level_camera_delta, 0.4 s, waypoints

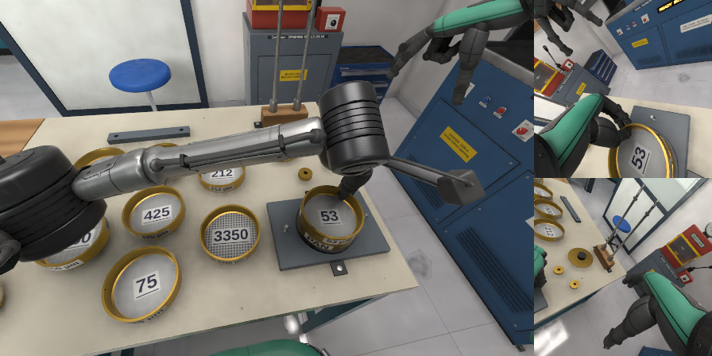R 288 185 379, 1 100 -1, -63 1 77, 96, tips 15 -12 123, 24 105 124, 6 106 125, -10 40 66, -21 39 60. L 155 316 234, 1 100 0, -57 0 -82, 1, tips 15 -37 125, 24 -53 125, 7 -54 126, -10 -43 56, -22 -42 51. Base. Camera 1183, 4 77 63, 100 -5 0

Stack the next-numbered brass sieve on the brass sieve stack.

R500500500t500500500i500500500m499500500r500500500l500499501 L500469499500500500519t500508500i500489500m499490499r500502505l500502504 B500500500
